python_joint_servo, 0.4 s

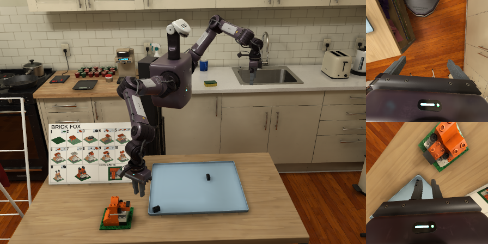R joints 37 114 -73 65 -67 30 -22, 149 -763 117, 0 0 -100, -96 29 0, 22. L joints 147 15 -131 88 -74 55 150, 498 118 354, 0 0 -100, 0 100 0, 110. Torso joints 754. Base. Camera 674 -1755 993, -28 85 -44, 95 30 -2
right.servo_j([0.654, 1.983, -1.277, 1.139, -1.163, 0.526, -0.384])
right.gripper.move(0.022)
left.servo_j([2.573, 0.265, -2.285, 1.532, -1.297, 0.962, 2.611])
left.gripper.move(0.110)
torso.move(0.754)
base.move(0.000, 0.000, 0.000)

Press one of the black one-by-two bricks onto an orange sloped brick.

right.servo_j([0.749, 1.916, -1.281, 1.212, -1.174, 0.408, 0.007])
left.servo_j([2.574, 0.266, -2.285, 1.534, -1.297, 0.961, 2.612])
